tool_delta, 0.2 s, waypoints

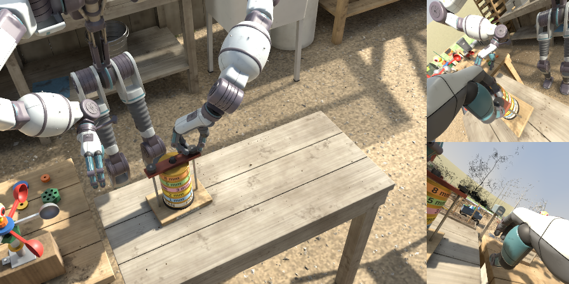R -438 1156 989, 12 80 -59, 16 -61 -78, 50, tips 21 23 153, 33 93 155, 9 93 154. L -123 1070 1044, 0 100 -2, 100 0 1, 21, tips 22 -36 153, 34 -78 154, 8 -77 154. Base. Camera 2088, -4 71 70, 100 5 0

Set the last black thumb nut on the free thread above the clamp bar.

R500500500500500500501t500500501m500500500 L501500502500501554486t501476492i497513496m500511496 B500500500
